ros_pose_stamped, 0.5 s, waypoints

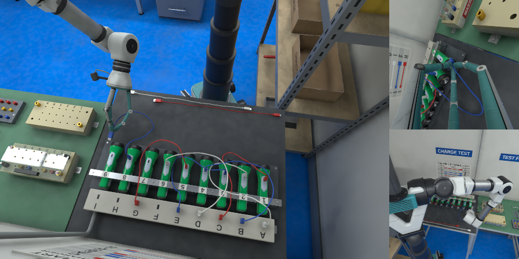R 236 -563 865, 65 -49 -59, -42 41 -81, 0, tips 0 -12 199, 4 1 200, -3 0 200. Base. Camera 668 -429 1594, -39 17 -91, 40 92 0
pose: {position: {x: 0.2359, y: -0.5630, z: 0.8650}, orientation: {x: -0.364, y: 0.812, z: -0.400, w: 0.218}}
gripper: {position: 0.0005}
thumb: {thumb_x: 0.0000, thumb_y: -0.0123, thumb_z: 0.1988}
index: {index_x: 0.0044, index_y: 0.0008, index_z: 0.1996}
middle: {middle_x: -0.0031, middle_y: 0.0004, middle_z: 0.1997}
base: {forward: 0.0000, left: 0.0000, turn_left: 0.000}

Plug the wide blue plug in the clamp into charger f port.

pose: {position: {x: 0.2971, y: -0.5272, z: 0.9379}, orientation: {x: -0.207, y: 0.918, z: -0.286, w: 0.181}}
gripper: {position: 0.0059}
thumb: {thumb_x: 0.0000, thumb_y: -0.0037, thumb_z: 0.1963}
index: {index_x: -0.0107, index_y: -0.0063, index_z: 0.1934}
middle: {middle_x: 0.0107, middle_y: -0.0056, middle_z: 0.1933}
base: {forward: 0.0001, left: 0.0000, turn_left: 0.000}
